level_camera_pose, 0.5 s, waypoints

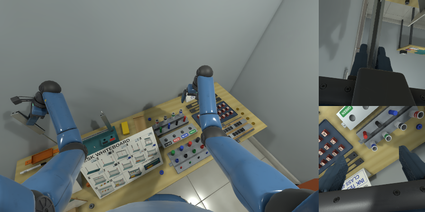R 196 645 553, -12 99 4, -99 -12 -2, 94. L -638 575 361, -68 65 -34, 46 1 -89, 20. Base. Head 0 52. Camera 957, 0 78 62, 100 0 0
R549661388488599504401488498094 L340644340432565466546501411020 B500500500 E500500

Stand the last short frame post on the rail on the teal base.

L342646340430564467546503411010
